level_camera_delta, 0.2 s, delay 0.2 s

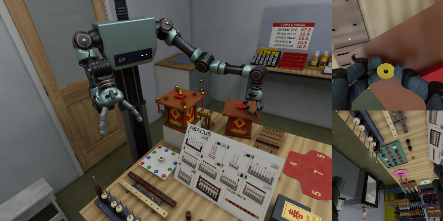R -205 398 576, 28 83 -49, 87 0 50, 126, tips 0 -75 146, 12 74 147, -12 74 147. L 457 600 921, 0 100 0, -58 0 81, 15, tips 0 16 144, 12 -16 146, -12 -16 146. Base. Camera 795, -4 52 86, 100 8 0

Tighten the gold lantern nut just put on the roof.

R500500500i500500500m500500500 L502500501500605500485t500491496i500508497m500509497 B500500500
